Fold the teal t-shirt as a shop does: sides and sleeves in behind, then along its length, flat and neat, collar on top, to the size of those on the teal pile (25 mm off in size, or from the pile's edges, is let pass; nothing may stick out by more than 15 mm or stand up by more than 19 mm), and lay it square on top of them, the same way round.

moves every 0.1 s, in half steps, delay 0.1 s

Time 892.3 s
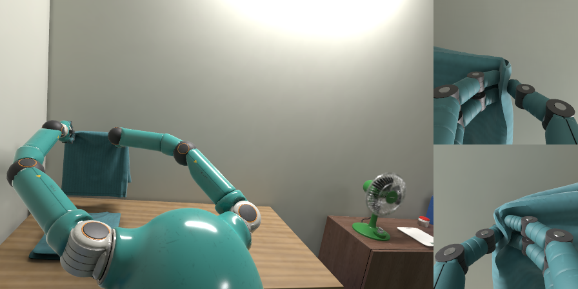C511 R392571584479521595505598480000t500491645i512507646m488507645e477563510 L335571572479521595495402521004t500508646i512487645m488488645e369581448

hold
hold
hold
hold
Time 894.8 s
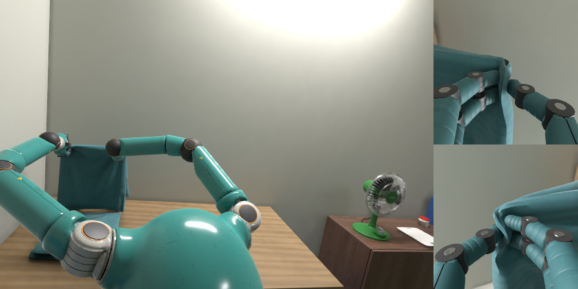C511 R396585569479529593506596471000t500491645i512507646m488507645e482559512 L339585556478529593494404529004t500508646i512487645m488488645e361579429

R509518468492500498500 L509518468493500496500
R509520468492500498500 L508520470492500498500
R508522470494500499500 L508522470492502498500
R507526472494500499500 L507526469492500498500
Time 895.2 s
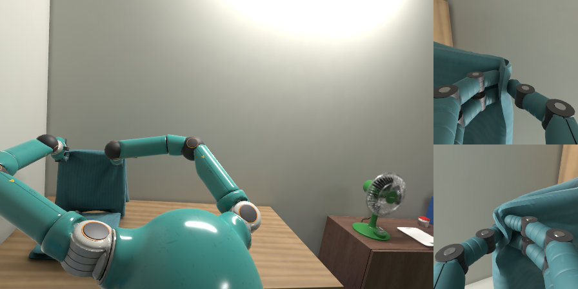C511 R397590562479534591508594467000t500491645i512507646m488507645e484558512 L341589550479534591493406534004t500508646i512487645m488488645e359579422

R507526472492502498500e500512512 L506528471492500498500
R507526472492502498500 L507528472492500498500
R506528474492500498500 L506528474492500498500
R507528472492500498500 L507528472492500498500
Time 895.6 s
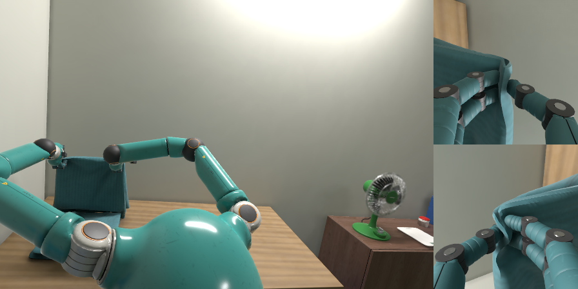C511 R399596556480540589509592461000t500491645i512507646m488507645e484560514 L342596543479540589491408539004t500508645i512487646m488488646e358580417

R507528472492500498500 L507528472492500498500
R507528472492500498500 L507528472492500498500
R507526472492500498500 L506528474492500498500
R507524472492500498500 L506526474492500498500
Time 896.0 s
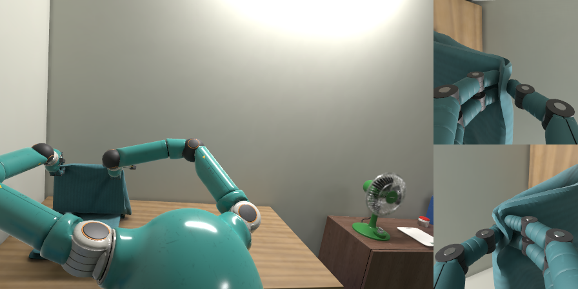C511 R400602550480545587510589456000t500491645i512507646m488507645e483560514 L343602537480545587490411544004t500508645i512487646m488488646e357581412

R506524474492500498500 L506524474492500498500
R506524474492500498500 L506524474492502498500
R506524474492500498500 L506524474492500498500
R505522475494500499500 L507522476494500499500
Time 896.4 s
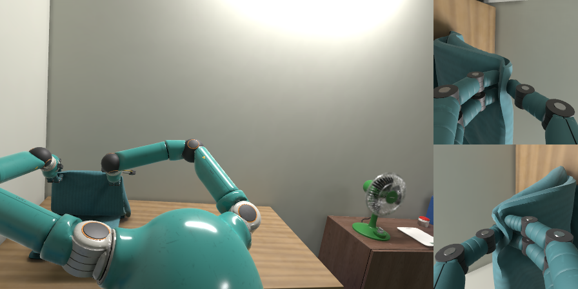C511 R401607545481550584511586451000t500491645i512507646m488507645e483561514 L344607532480550584489413549004t500508645i512487646m488488646e357581409

R504522477494500499500 L506522478494500499500e501496482
R506520478492500498500 L504522477492500498500
R508520479492500498500 L506518478492500498500
R507520481494500499500 L505520480494500499500
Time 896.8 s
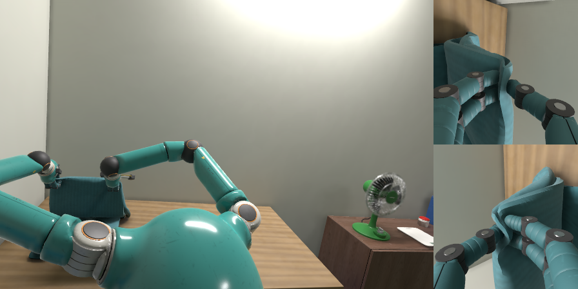C511 R402612540481555582512584447000t500491645i512507646m488507646e482561514 L346612527481554582488416553004t500508645i512487646m488488646e357581405

R504516481494500499500 L505518480495500497500
R504516481 L506516482495500497500
R505516484497500498500e497498494 L505514484494500499500
R504514486494500499500 L504514486494500499500
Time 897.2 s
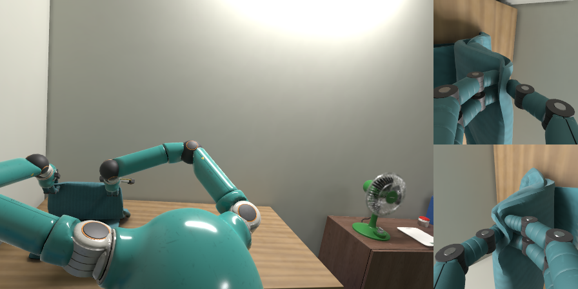C511 R404616536482558579513581444000t500491645i512507646m488508646e482562515 L347616523482558579487419556004t500508645i512487646m488488646e357582402

R503510488 L503512488
R502506492 L502508492498500499500
hold
hold
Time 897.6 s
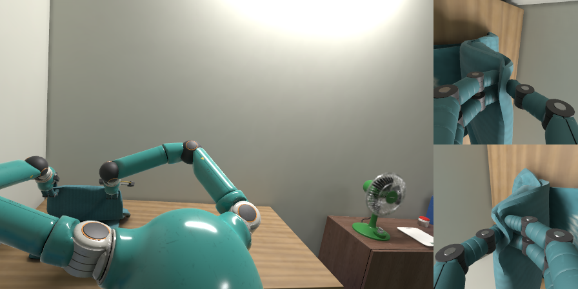C511 R404618533482560578513580442000t500491645i512507646m488508646e481562514 L347618520482560578486420559004t500508645i512486646m488488646e357582400

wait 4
R501506494497500498500 L500504496497500501500
R503512488495500497500 L503512488496500500500
R505514484494500499500 L503516483494500499500
R506516482494500499500 L502518480494500499500
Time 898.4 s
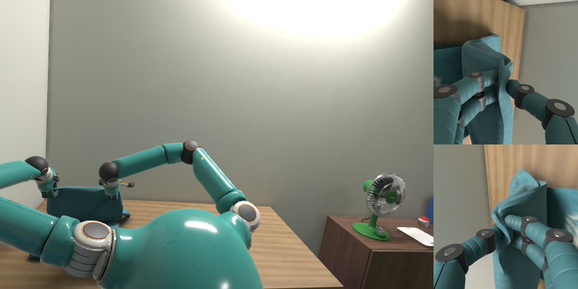C511 R404619532483562577514579440000t500491645i512507646m488508646e481563514 L347619519482561577487421560004t500507645i512486646m488488646e357582400

R507518481494500499500 L505518480492500498500
R506522478492500498500 L506520478492500498500
R505522475492500498500 L507522476492500498500
R505522475492500498500 L505524475490500497500
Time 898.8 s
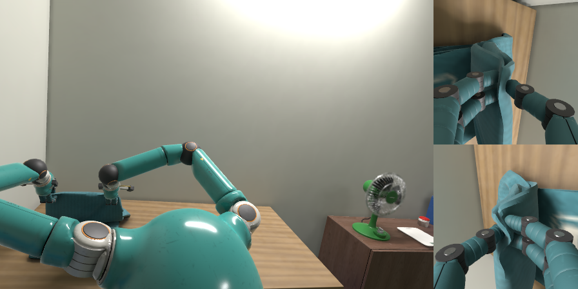C511 R406624527484566573515575435000t500491645i512507646m488508646e480564515 L349624514483566573486425564004t500507645i512486646m488487646e357583396

R506524474490500497500 L506524474490500497500
R506526474489500498500 L506526474490500497500
R507526472489500498500 L506528471489500498500
R507526472490500497500 L507526472489500498500
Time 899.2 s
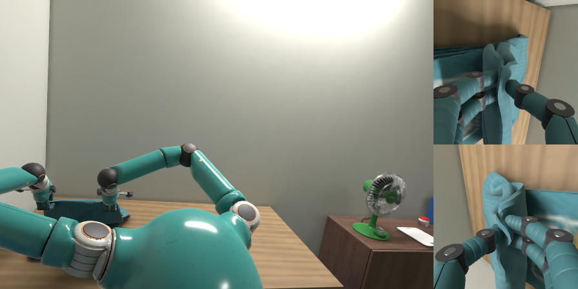C511 R407629522485571569516571431000t500491645i512507646m488508646e479566515 L350629509484571569484429569003t500507645i512486646m488487646e357583394

R508526470490500497500 L507526472490500497500
R508526470489500498500 L508528470490500497500
R507528472489500498500e496506500 L507528469490500497500
R507528469490500497500 L507526472490500497500
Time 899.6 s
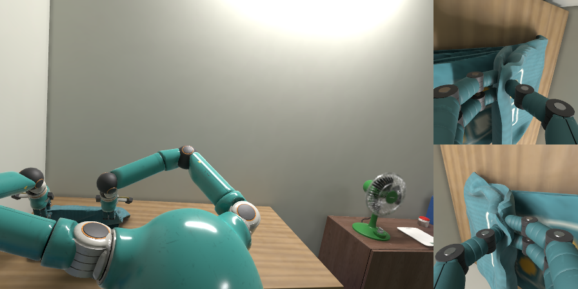C511 R408636515486577562517564425000t500491645i512507646m488508646e478569515 L351636501485577563483436575003t500507645i512486646m488487646e358584390

R507526469490500497500 L507526472489500498500
R507526472489500498500 L506528471489500498500
R509526473489500498500 L507526472490500497500
R506526474490500497500 L507526472490500497500
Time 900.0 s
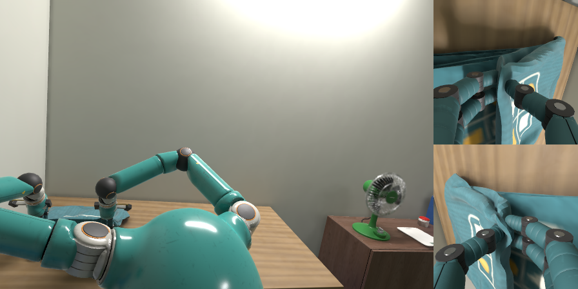C511 R410641509487581557518559421000t500492645i512507646m488508646e476571515 L353641496486581558482441579003t500507645i512486646m488487646e358585388

R505526475490500497500 L506526474488500497500
R505524475488500497500 L505524475488500497500
R507522476488500497500 L506522478488500497500
R506520478488500497500 L506522478488500497500
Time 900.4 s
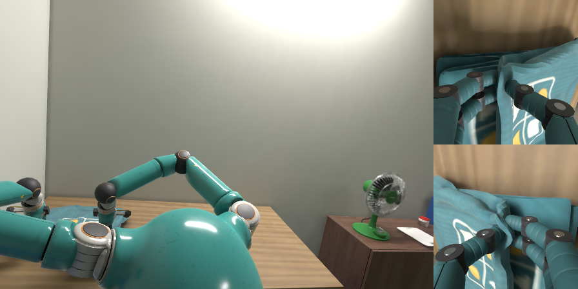C511 R411648502489586550519551416000t500492645i512507646m488508646e475575516 L354648489488586550481449584003t500507645i512486646m488487646e358585386

R505516480489500498500 L505518480490500497500
R505514480490500497500 L505514480490500497500
R505512480492500498500 L505510480492500498500
R506510482494500499500 L506508482494500499500
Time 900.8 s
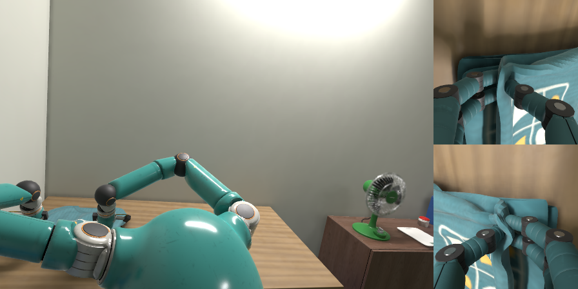C511 R412652498491590543520544412000t500492645i512507646m488508646e474577517 L355651485490590543480456587003t500506644i512486647m488487646e359586386

R504506489496498500500 L503506490496500500500
R500502496
hold
hold
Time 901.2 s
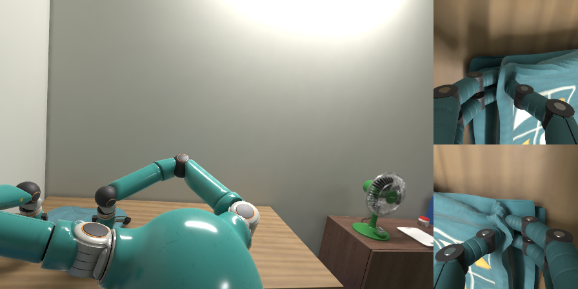C511 R413653496490591541521542412000t500492645i512507646m488508646e474578517 L356652483490591541480458588003t500506644i512485647m488487647e359586385

hold
R499492506500502500500e502490497 L498492503
R497484512502502501500 L497486510501500498500
R495478516504500500500 L495480516503500499500
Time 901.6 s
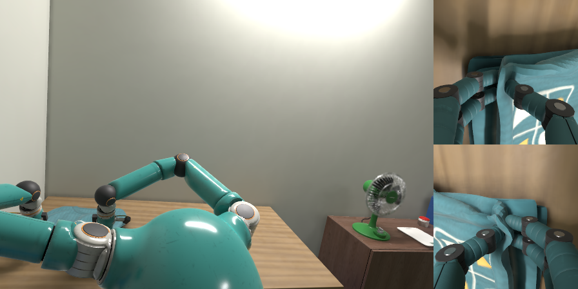C511 R412651497491591541520542412000t500492645i512507646m488508646e474577517 L356651483491591541480458588003t500506644i512485647m488487647e359586386

R496476519504500500500 L494478518
R495474520 L496476519504500500500e500490512
R495474520503500502500 L495472520
R494472522 L494470522504500500500
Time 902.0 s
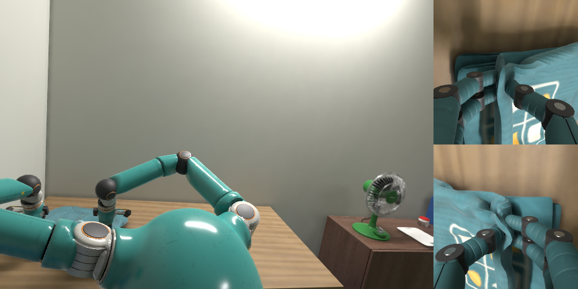C511 R411645501490589544520545413000t500492645i512507646m488508646e477574517 L354645488491589544480455587003t500506644i512485647m488487646e358584388

R496470523503500502500 L494472522504500500500
R495468525505500503500 L493468524504500500500
R495468525505500503500 L492466525504500500500
R494466526503500502500 L494466526504500500500
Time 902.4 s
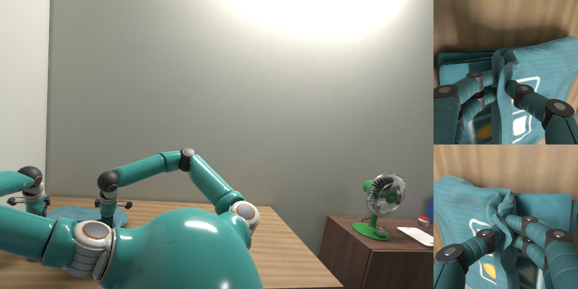C511 R410639506489588546519548414000t500492645i512507646m488508646e478572518 L353639492491588546480453586003t500506644i512485647m488487646e358583390

R493464528505500503500 L495464527505500499500
R493462528505500503500 L493462528505500499500
R494462526504500505500 L493462528505500499500
R493462528504500505500e516478500 L493462528505500499500
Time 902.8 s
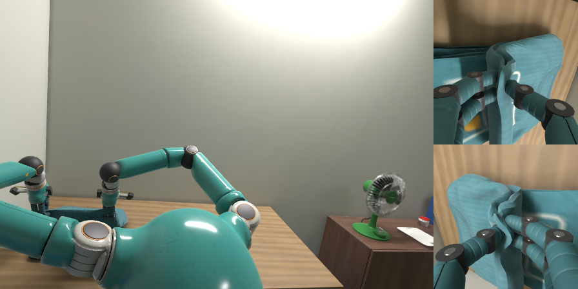C511 R409631512487586549518551416000t500492645i512507646m488508646e481569519 L352631499492586550480449584003t500506644i512486647m488487646e358582394

R493460528504500505500 L493460528505500499500
R495458525504500505500 L492456525505498499500
R495456525504500505500 L493456524506498497500
R496454523504500505500 L493456524506500497500e503488515
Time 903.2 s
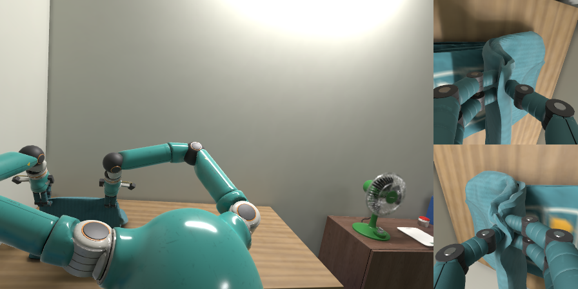C511 R408622518484584552516554417000t500492645i512507646m488508646e484565519 L350622505493584553478447582003t500506644i512486647m488487646e358580399

R496454523503502506500 L494456522506500497500e503484518
R495454520503502506500 L495452520505500496500
R495452520503500506500 L495452520505500496500
R495452520503500506500 L493452519505498496500
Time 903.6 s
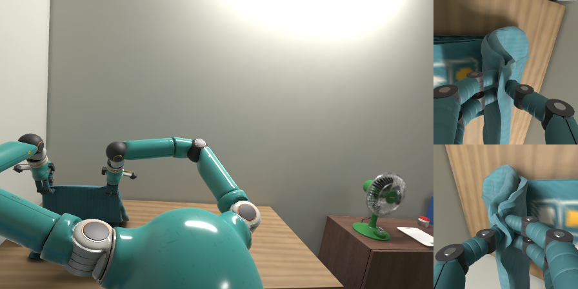C511 R407611523480582554513557419000t500492645i512507646m488508646e488560519 L349611510496582557477444579003t500507645i512486646m488487646e358577404

R496452519502500508500 L494452518505498496500
R498452515502500508500 L495452516506500494500
R497450512503500506500 L496450514506500494500
R497452510503500506500e512480491 L495452509505498496500
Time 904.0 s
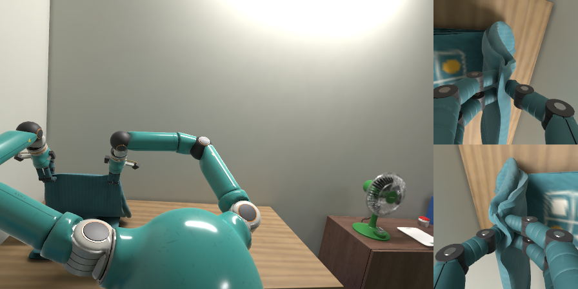C511 R406600527476580555510559420000t500492645i512507646m488508646e491557519 L348600514499580560474442577003t500507645i512486646m488487646e359575408

R499454506502500508500 L497452505505500496500
R501454505502502508500 L498454503506500494500
R500454504500502507500 L498456503506498494500
R498456503500500507500 L498456503506498494500
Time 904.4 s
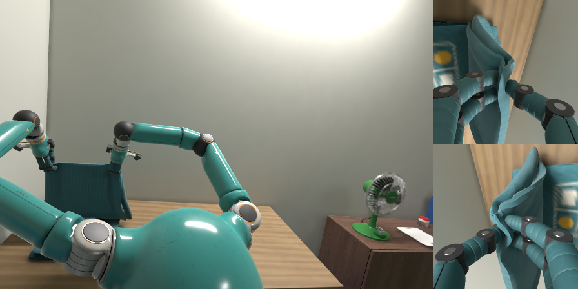C511 R406590528472578556506560420000t500492645i512507646m488508646e493554517 L348590515501578563471440574003t500507645i512486646m488487646e360573410

R501458503502500508500e504500505 L500458504504500493500e507484511
R501460503502500508500 L498460503504500493500
R500462504500500507500 L499460502503500495500
R501462503500502507500 L500462500503498495500
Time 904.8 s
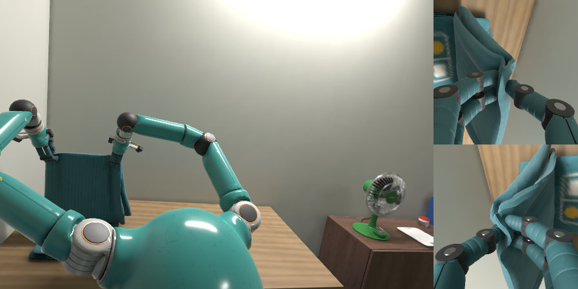C511 R406582529468576557503561421000t500492645i512507646m488508646e494554518 L348582515505576565468439573003t500507645i512486646m488487646e361571412

R500464500500502507500 L499464502504498493500
R500466500501500505500 L497468501504500493500
R500470500501500505500 L499470502503500495500
R500474500501500505500 L500472500502498497500
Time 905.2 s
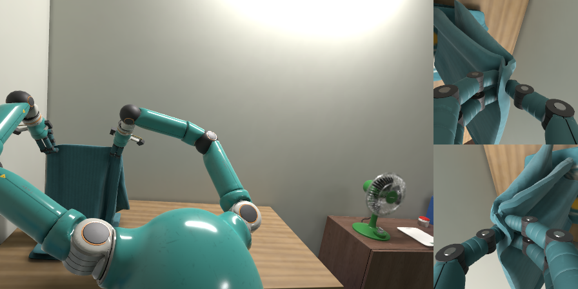C511 R406574529465574557500561421000t500492645i512507646m488508646e495551517 L347574515508574567465439571003t500507645i512486646m488487646e362569415

R502476501500500504500 L500476500502498497500
R502484501500500504500 L500486500
hold
hold
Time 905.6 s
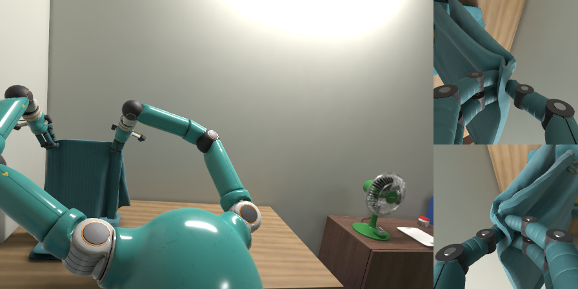C511 R406570529463573557497561421000t500492645i512507646m488508646e496550516 L348570516509573568463439570003t500507645i512486646m488487646e363567416

hold
hold
hold
hold
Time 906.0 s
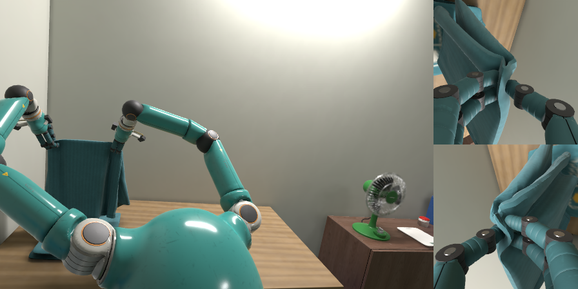C511 R406570529463573557497561421000t500492645i512507646m488508646e496550516 L348570516509573568464439570003t500507645i512486646m488487646e363567416

hold
hold
hold
hold
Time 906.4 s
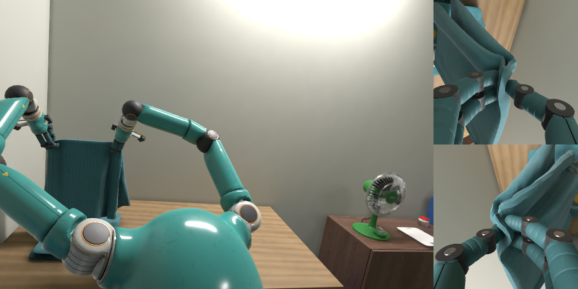C511 R406570529463573557497561421000t500492645i512507646m488508646e496550516 L348570516509573568464439570003t500507645i512486646m488487646e363567416

hold
hold
hold
hold
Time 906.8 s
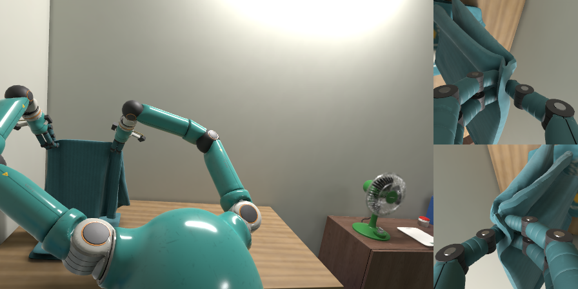C511 R406570529463573557497561421000t500492645i512507646m488508646e496550516 L348570516509573568464439570003t500507645i512486646m488487646e363567416

hold
hold
hold
hold
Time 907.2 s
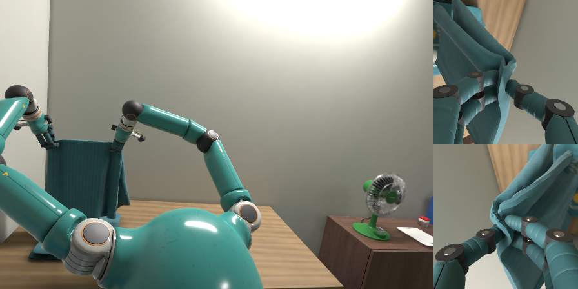C511 R406570529463573557497561421000t500492645i512507646m488508646e496550516 L348570516509573568464439570003t500507645i512486646m488487646e363567416

hold
hold
hold
R497500505503500499500 L499498506504500500500
R495500513504502500500 L496498514506498501500
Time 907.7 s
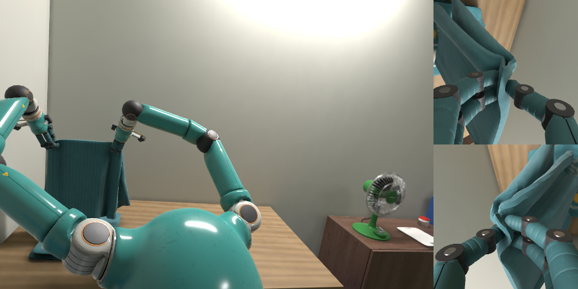C511 R406570529463573558497561421000t500492645i512507646m488508646e496550516 L348570516509573568464439570003t500507645i512486646m488487646e363567416

R493502519506502501500 L493500519506498501500
R494502522506502501500 L494500522507498500500
R495500525508502502500 L495500525509498501500
R494500526508502502500e494516510 L494500526508496502500
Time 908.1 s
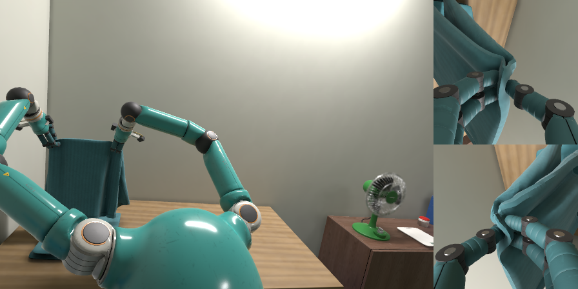C511 R404570534463570561496565424000t500492645i512507646m488508646e495551516 L346570520507569572463435566003t500507645i512486646m488487646e363568418

R493500528510502503500 L493500528508496502500
R492502530510504503500 L493502531511496502500
R493498531510504503500 L493500531511496502500
R493500531510502503500 L492500530511496502500e501498510
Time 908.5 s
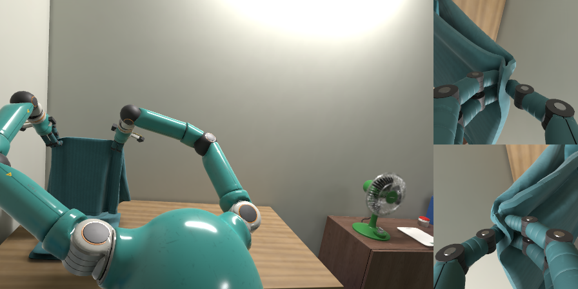C511 R403570541463564568493570429000t500492645i512507646m488508646e494554518 L345570528504564577462430560003t500507645i512486646m488487646e363570421

R492502533511504502500 L492500533512496503500
R491502534512504503500 L493500535512496503500
R490502533511504504500 L491502534511496502500
R492500537510504503500 L491500534511496502500
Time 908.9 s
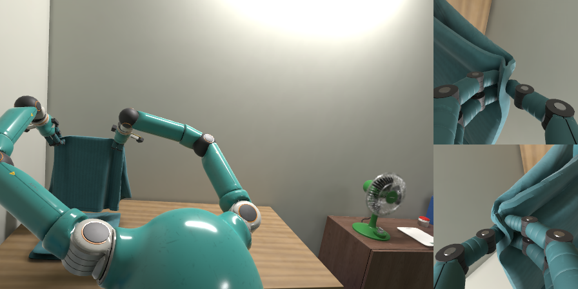C511 R401570548464558573490575435000t500492645i512507646m488508646e494555519 L343570534501558581462425554003t500507645i512486646m488487646e363570423

R492500537512504503500 L492502537512496503500
R490500536512504503500 L492502537512496503500
R490502536511504504500 L491500534512496503500
R491504534511502504500 L491502534512496503500
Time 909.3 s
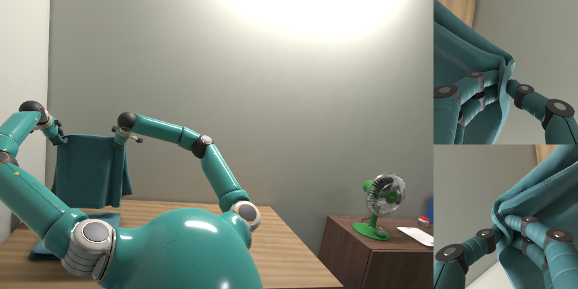C511 R399570556466552579487580442000t500491645i512507646m488508646e492557520 L341570543498551586462420546003t500507645i512487646m488487646e364571427

R492504533512502503500 L491502534512496503500
R492502533512504503500 L492502533512496503500
R491502532510504503500 L493504531510496503500
R492504530508502502500 L492502530508496502500
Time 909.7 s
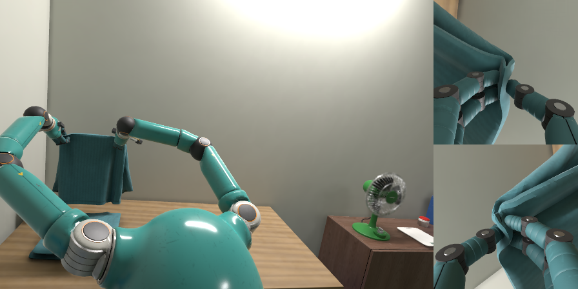C511 R398571564467544583484585449000t500491645i512507646m488508646e491559521 L340571550494543590463415538003t500507645i512487646m488487646e364573431

R494506526508502502500 L494504526508498502500
R495506525506502501500 L495506525506498501500
R495508520504502500500 L494510522504498500500
R496512519503502502500 L495512520504498500500
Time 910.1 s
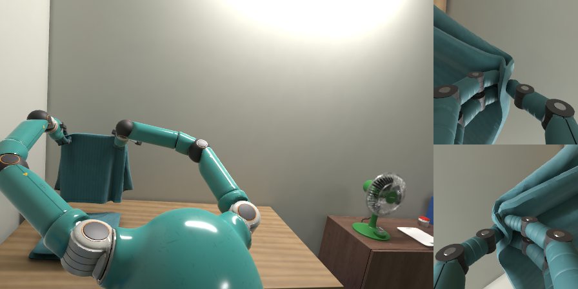C511 R396572570468539586482587453000t500491645i512507646m488508646e489562521 L338572556492539592464413534003t500507645i512487646m488487646e365575436

R495514516503500502500 L495514516504498500500
R496512514 L496512514
R498506508 L498506508
hold
